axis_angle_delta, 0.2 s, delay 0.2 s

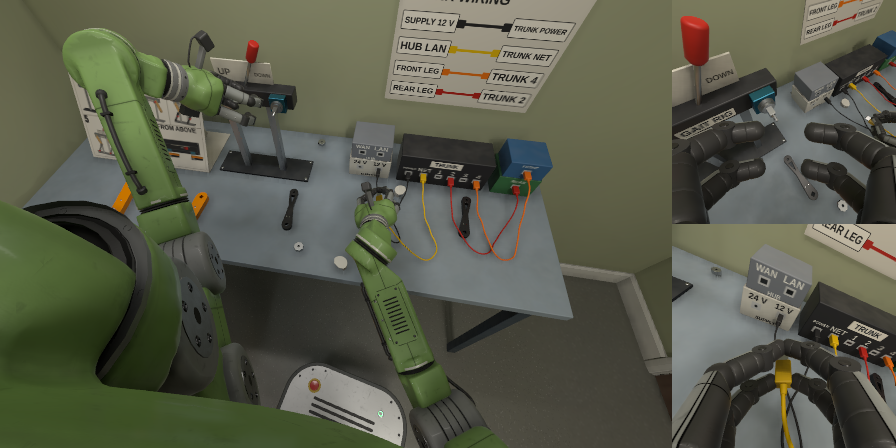R 570 84 889, 87 13 -47, 33 -87 36, 0, tips 18 -4 146, 18 5 146, -18 12 146, -18 -14 146. L 544 389 1105, 71 -30 -64, -39 -92 0, 32, tips 18 24 130, 18 -24 131, -18 -24 131, -18 23 131. Base. Camera 98 26 1487, 50 19 -84, 35 -94 0

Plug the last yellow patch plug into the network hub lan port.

right position: 4.7 1.6 -0.1; rotation: 0.92 -0.14 -0.36 17.5; thumb: 0.0 2.8 -1.9; index: 0.0 -4.1 -3.3; middle: 0.0 -4.0 -2.7; ring: 0.0 4.0 -2.7
left position: 0.0 0.0 0.0; gripper: 3.2; thumb: 0.0 0.0 0.0; index: 0.0 0.0 0.0; middle: 0.0 0.0 0.0; ring: 0.0 0.0 0.0
base: 0.0 0.0 0.0
